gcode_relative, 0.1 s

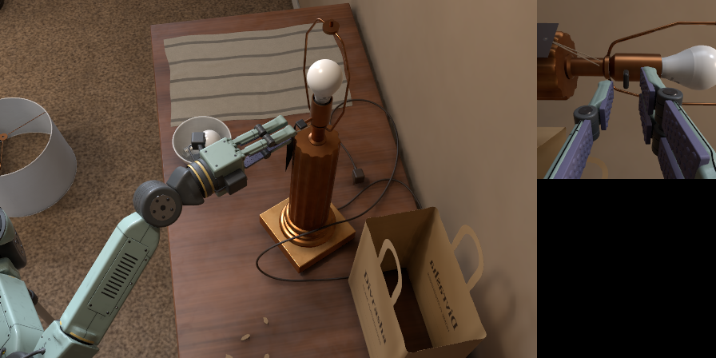R 822 3 458, 91 42 0, 0 1 100, 24. Camera 695 -623 1338, 9 52 -85, 99 -16 0

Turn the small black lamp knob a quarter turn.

G91 G1 X6.3 Y3.3 Z0.0 A0.0 B0.0 C0.0 S21.2
